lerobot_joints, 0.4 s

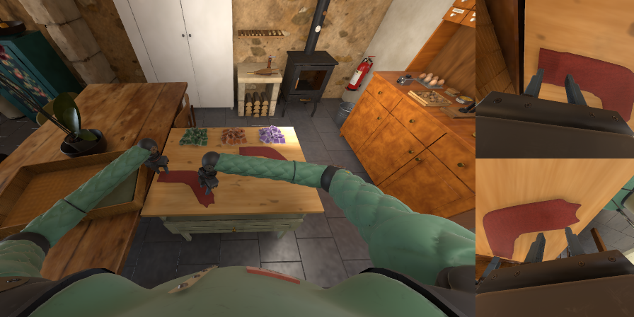R joints 50 19 -83 105 59 -77 134, 554 170 862, -10 27 -96, -80 -60 -8, 40. L joints 19 49 -32 99 51 -90 28, 685 438 828, 0 0 -100, 1 -100 0, 42. Torso joints 853. Base. Head 0 50. Camera 140 5 1608, 64 0 -77, 0 -100 0
{"right_j1.pos": 49.9, "right_j2.pos": 18.8, "right_j3.pos": -83.3, "right_j4.pos": 104.5, "right_j5.pos": 59.4, "right_j6.pos": -77.1, "right_j7.pos": 134.3, "right_grip.pos": 36, "left_j1.pos": 19.2, "left_j2.pos": 49.3, "left_j3.pos": -32.0, "left_j4.pos": 99.2, "left_j5.pos": 51.1, "left_j6.pos": -89.8, "left_j7.pos": 28.1, "left_grip.pos": 38, "t1.pos": 853.4, "forward.pos": 0.0, "left.pos": 0.0, "turn_left.pos": 0.0, "pan.pos": -0.1, "tilt.pos": 49.9}

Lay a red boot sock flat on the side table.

{"right_j1.pos": 53.5, "right_j2.pos": 10.5, "right_j3.pos": -88.5, "right_j4.pos": 94.8, "right_j5.pos": 54.7, "right_j6.pos": -84.4, "right_j7.pos": 138.3, "right_grip.pos": 36, "left_j1.pos": 19.1, "left_j2.pos": 49.0, "left_j3.pos": -32.2, "left_j4.pos": 98.8, "left_j5.pos": 50.8, "left_j6.pos": -89.5, "left_j7.pos": 28.0, "left_grip.pos": 38, "t1.pos": 854.2, "forward.pos": 0.1, "left.pos": 0.0, "turn_left.pos": 0.0, "pan.pos": -0.1, "tilt.pos": 49.9}
